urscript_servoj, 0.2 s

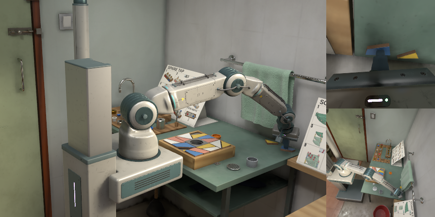R joints 20 71 6 53 25 32 -57, 822 -169 26, 50 16 -85, -32 95 -1, 0. Torso joints 508. Base. Camera -771 -1030 717, 65 70 -29, 74 -67 3
servoj([0.3536, 1.2456, 0.1106, 0.9336, 0.4281, 0.5511, -0.9866])
rq_move(255)
set_torso([0.508])
set_base([0.000, 0.000, 0.0000])

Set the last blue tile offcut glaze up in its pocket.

servoj([0.4007, 1.1664, 0.1621, 1.1269, 0.4394, 0.4513, -1.0521])
